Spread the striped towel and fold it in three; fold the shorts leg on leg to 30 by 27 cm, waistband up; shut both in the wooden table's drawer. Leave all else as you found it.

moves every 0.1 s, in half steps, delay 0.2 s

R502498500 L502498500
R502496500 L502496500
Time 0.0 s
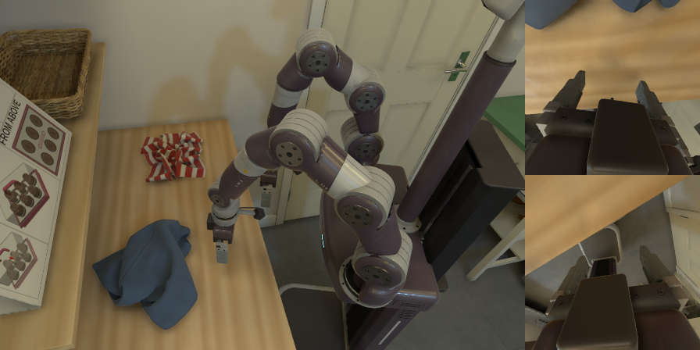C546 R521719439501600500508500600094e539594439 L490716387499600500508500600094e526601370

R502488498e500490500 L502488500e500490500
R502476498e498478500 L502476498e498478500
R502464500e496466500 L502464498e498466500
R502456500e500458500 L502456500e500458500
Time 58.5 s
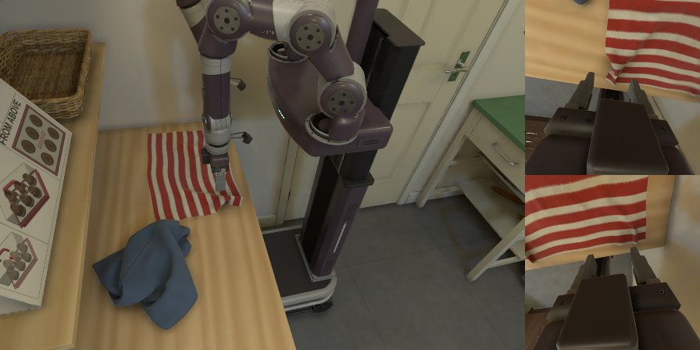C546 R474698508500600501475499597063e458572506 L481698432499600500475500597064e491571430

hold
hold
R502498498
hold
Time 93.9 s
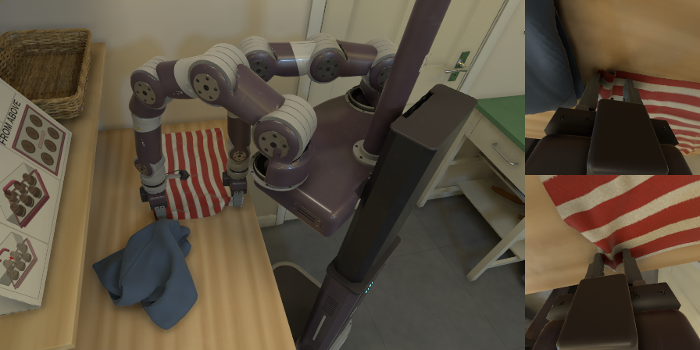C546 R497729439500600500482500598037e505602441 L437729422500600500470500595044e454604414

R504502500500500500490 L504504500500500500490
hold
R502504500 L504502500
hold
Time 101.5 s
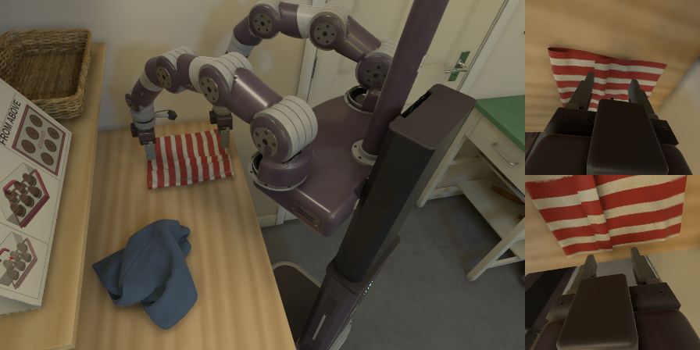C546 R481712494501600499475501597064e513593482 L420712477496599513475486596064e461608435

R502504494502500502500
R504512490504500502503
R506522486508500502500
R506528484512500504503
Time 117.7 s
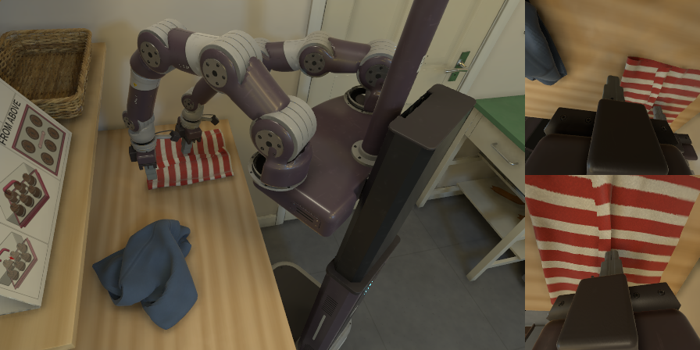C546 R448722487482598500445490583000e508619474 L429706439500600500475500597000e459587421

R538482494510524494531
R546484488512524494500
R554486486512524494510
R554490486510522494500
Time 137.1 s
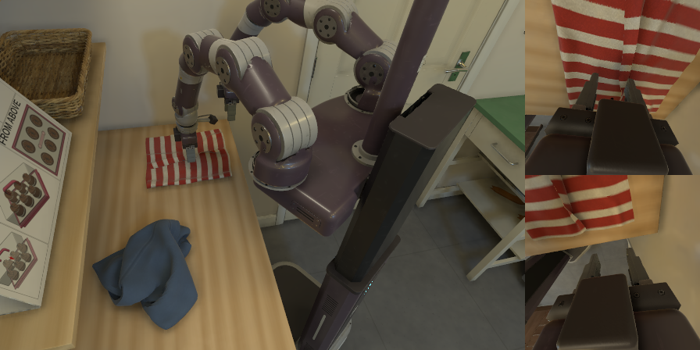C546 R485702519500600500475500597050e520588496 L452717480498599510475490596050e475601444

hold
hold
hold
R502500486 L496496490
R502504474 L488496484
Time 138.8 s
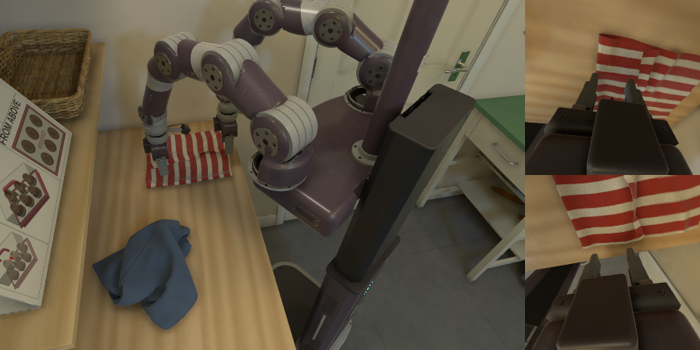C546 R486710481500600501475500597050e512588475 L432714458500600503475497597050e463599432

R504508456 L480496474
R504506470 L488496482498500500500
R502502484 L494496490
hold
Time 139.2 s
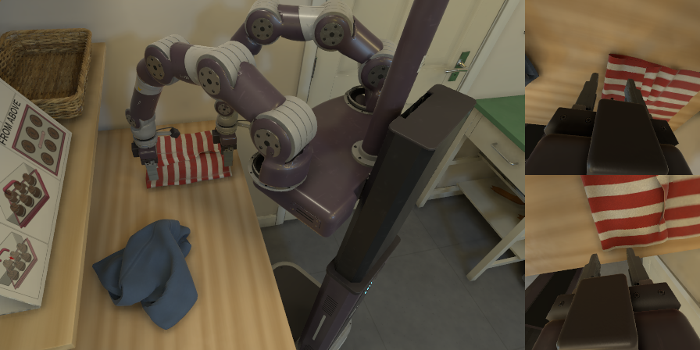C546 R486713470501600501475500597050e510590466 L426713452500600501475499597050e459598428

R502498500500500502500
hold
hold
hold
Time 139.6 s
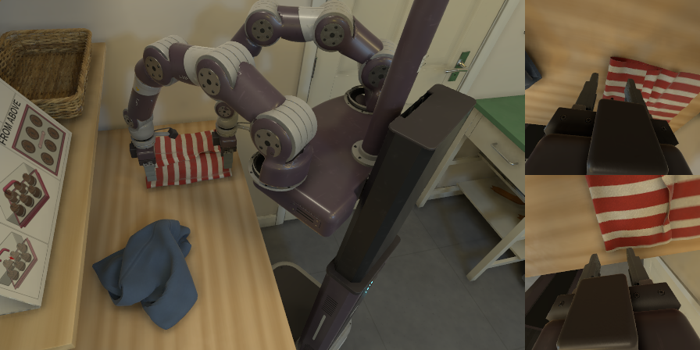C546 R486713468500600500475500597050e510590465 L425713451500600500475500597050e458599427

hold
L504498502
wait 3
R502498498
R504498496 L504498496 B501499500
R506498492 L504498494 B503498500
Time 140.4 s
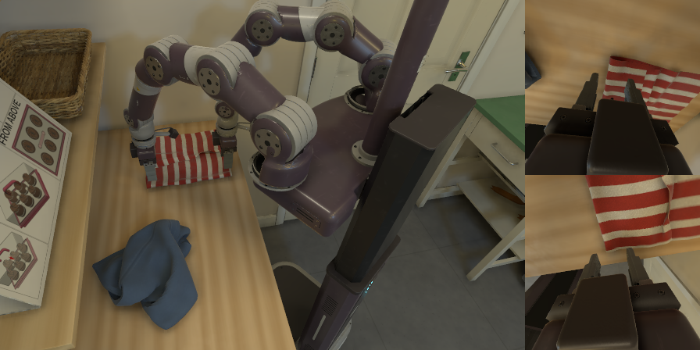C546 R486713468500600500475500597050e510590465 L426713451500600500475500597050e458599427

R506498490 L506496492 B505498500
R506498490 L508498488 B506497500
R508500486 L508498484 B507496500
R510500482 L508498482 B508495500
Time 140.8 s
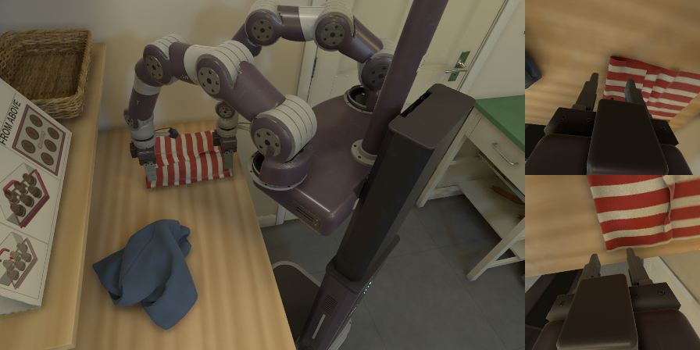C546 R486713468500600501475499597050e510590465 L426713451500600500474500597050e458598428

R510498478 L510496480 B510495500
R510498476 L512498476 B511494500
R510498474 L512498474 B512493500
R512498472 L512498474 B512493500
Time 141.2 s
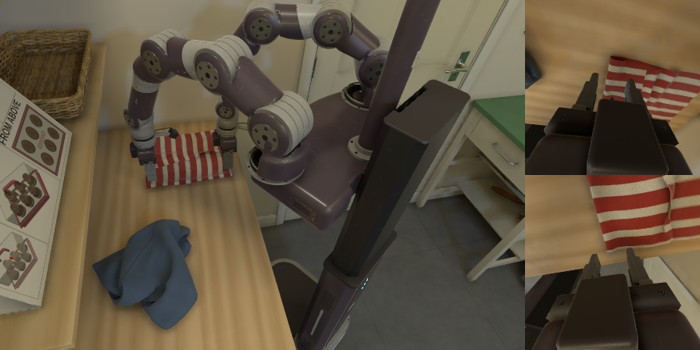C546 R486713468500600501475499597050e508589466 L426713451500600501475499597050e456596430

R514498472 L514498470 B513493500
R514498470 L514496470 B514492500
R514498468 L514498468 B515491500
R514500468 L514498470 B515492499
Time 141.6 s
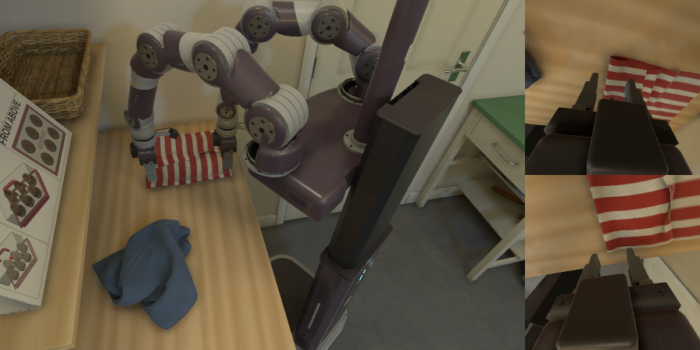C546 R486713468500600501475499597050e507589467 L426713451500600501475499597050e454594433

R514500468 L514498468 B515492499
R514498466 L514498466 B515492500
R514498468498500500500 L514498468 B514492500
R514498470 L514496470 B514492500
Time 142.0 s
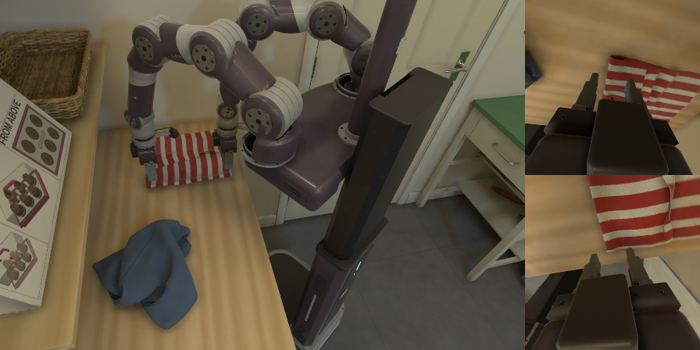C546 R486713468500600501475499597050e505588468 L426713451500600501475499597050e451592436

R514498470 L514498470 B514492500
R514498472 L512498472 B513492500
R512500474 L512498474 B512493500
R510498474 L512498476 B511494500
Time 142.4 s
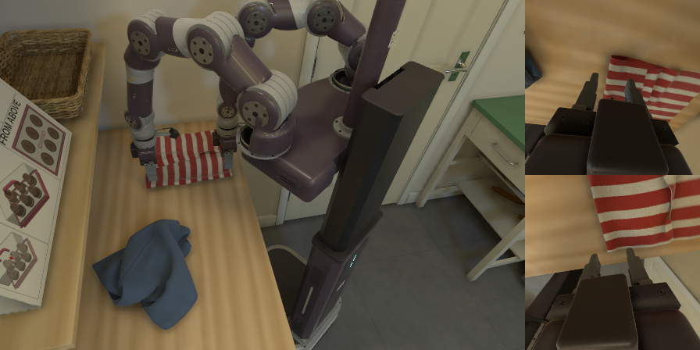C546 R486713468500600500475500597050e503588470 L426713451500600501475499597050e448590439

R510498476 L510498478 B511494500
R510498480 L510498480 B510495500
R508498484 L510498484 B508496500
R506498486 L508498486 B506496500
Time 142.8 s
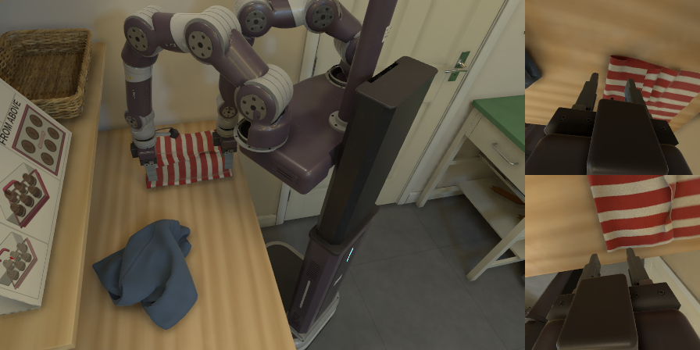C546 R486713468500600500475500597050e502587471 L426713451500600501475499597050e446589442

R506498488 L506496488 B505497500
R508498490 L506496492 B504498500
L504498494 B502499500
hold
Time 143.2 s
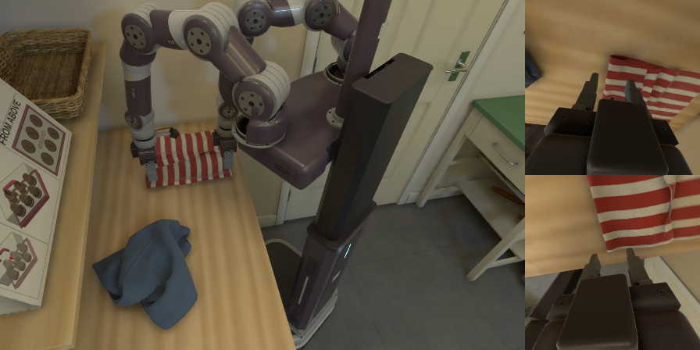C546 R486713468500600500475500597050e502587471 L426713451500600500475500597050e445589443

hold
hold
R504506500 L502504502
R502514500 L500514504
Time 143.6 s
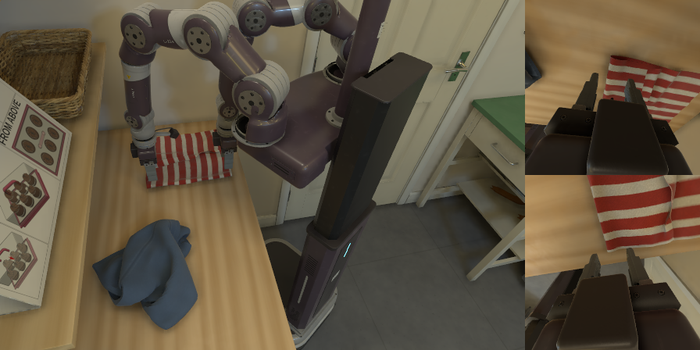C546 R487713468500600500475500597050e502587471 L426713451500600500475500597050e444589443

R502522502 L498524504
R502528502 L498528504500500500497
R504532500 L498530504500500500497
R504532500 L500532504
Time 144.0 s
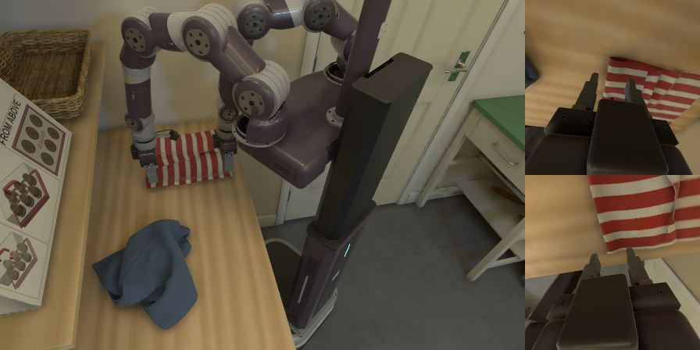C546 R487716468500600500475500597050e501590471 L425716452500600500475500597050e444592444

R504530500 L502528502
R502526500 L502522500
R502520500 L502518500
R504518500 L502518500
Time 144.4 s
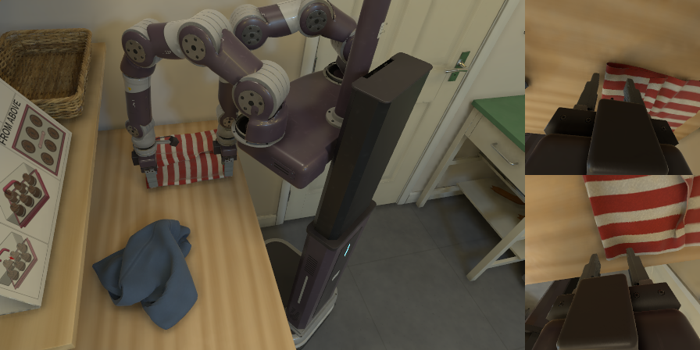C546 R487723468500600500475500597050e500597471 L425723452501600500475500597047e442599444

R502514500 L502514500
R502510500 L502508500
R502504500 L504502500
R502502500 L504500500
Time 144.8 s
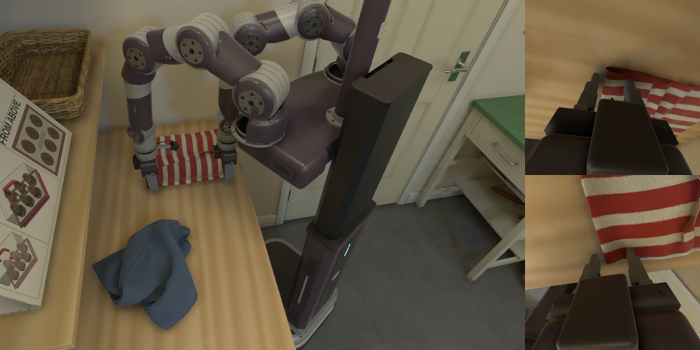C546 R487728468500600500475500597050e500601471 L425727452501600500475500597047e442603445

hold
hold
hold
R502498500500500500486 L502498500500500500489
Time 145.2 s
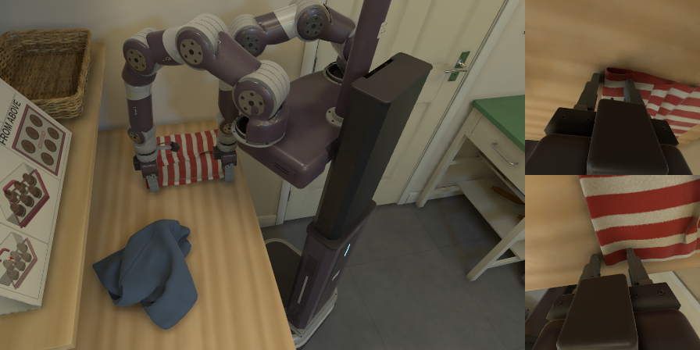C546 R487728468500600500475500597050e499602471 L425728452500600500475500597047e442603445

hold
hold
hold
R504500502500500500488 L502498500500500502488
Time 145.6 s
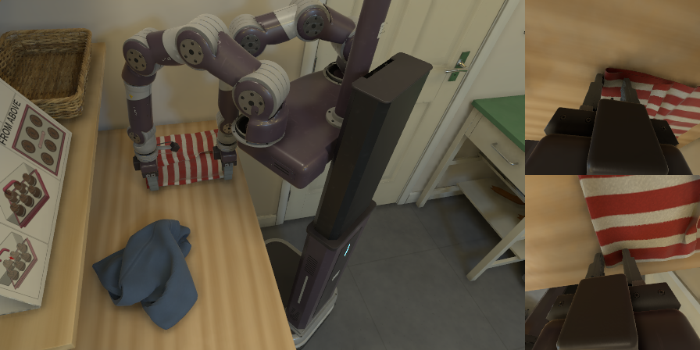C546 R487728468500600500475500597036e499602471 L425728452501600500475500597036e442603445

hold
R502498500
hold
R502498500500500502491 L502496500500500500490
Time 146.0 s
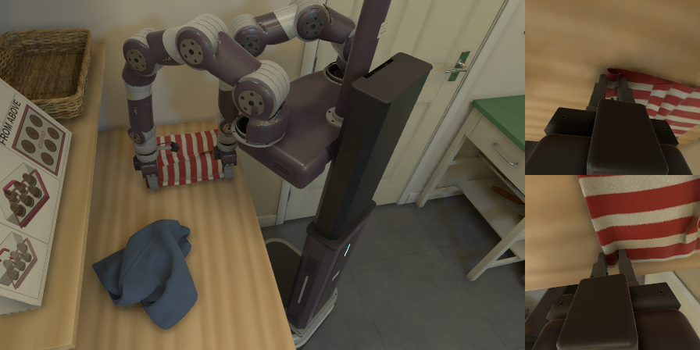C546 R487729468500600500475500597024e499602471 L425728452500600500475500597024e442603445

L502496500500500500490
hold
R502498500500500500500
hold
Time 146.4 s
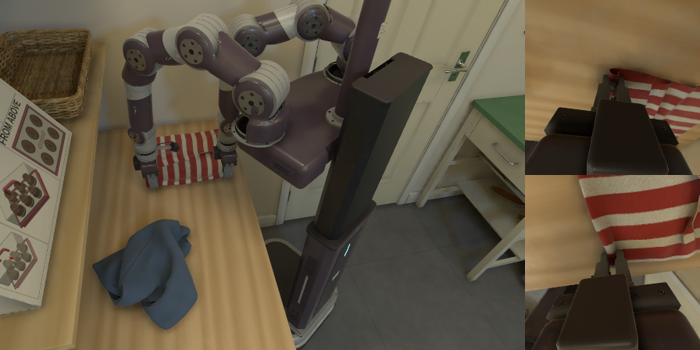C546 R487728468500600500475500597015e499602471 L425728452500600500475500597014e442603445

hold
R502500500500500500493 L502498502500500500493
hold
hold
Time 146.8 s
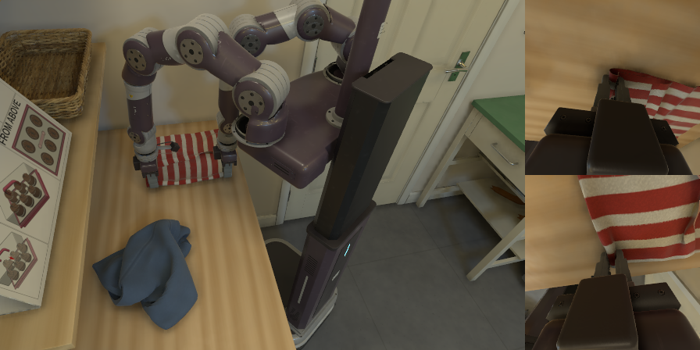C546 R487728468500600500475500597012e499602471 L425728452500600500475500597009e442603445

R504498500
R504498500500500500495 L504498500500500500495
hold
hold
hold
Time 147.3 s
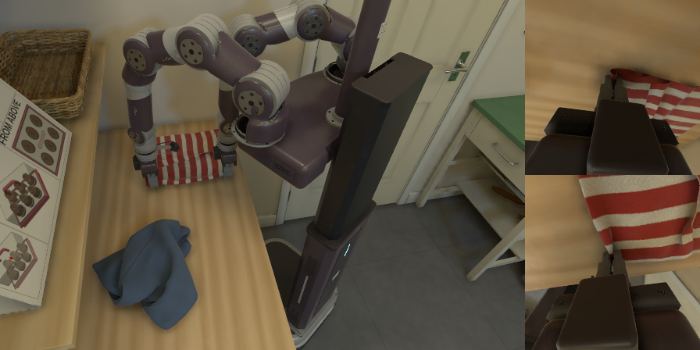C546 R487728468500600500475500597008e499602471 L425728452500600500475500597008e442603445

hold
hold
R502500500
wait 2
R502492502 L502492500
R502484502 L502484500
R502476504 L500474502
R500468506 L500466504498502500500
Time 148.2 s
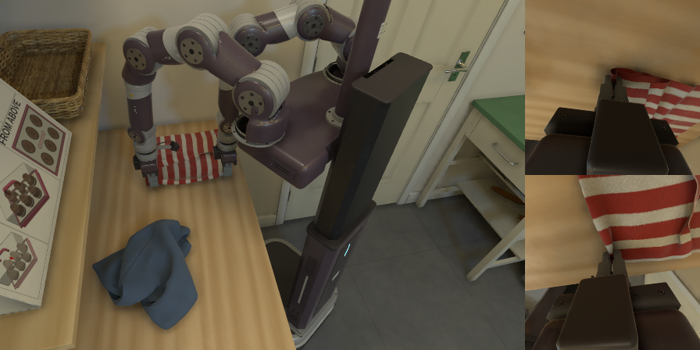C546 R487728468500600500475500597008e499602471 L425727452500600500475500597007e442603445

R500460508 L500460508
R500456510 L502458510
R500456514 L500456512
R498456516 L498454516
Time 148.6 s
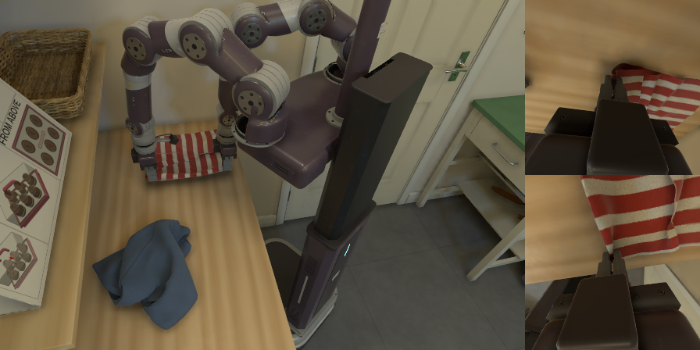C546 R486721470500600500475500597008e500596472 L424720454500600500476500597007e443597445

R498456520 L498454520
R498456524 L496456524
R496460526 L496460524
R496462526 L496462526
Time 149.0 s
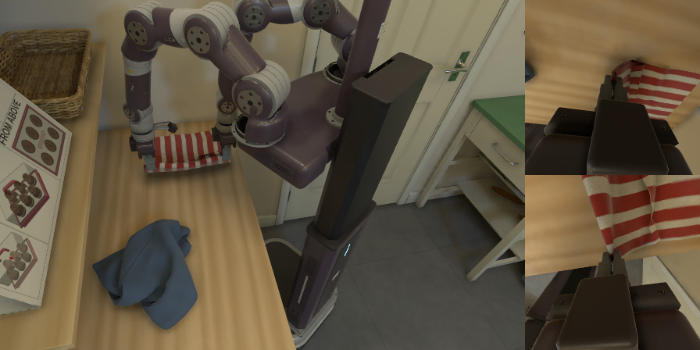C546 R485711473500600500475500597008e501587475 L424711457500600500476500597007e445589447

R494464528 L496464528502500500500
R494466532502498500500 L494464532
R492466536 L492466536504500502500
R494470538502500500500 L492470538
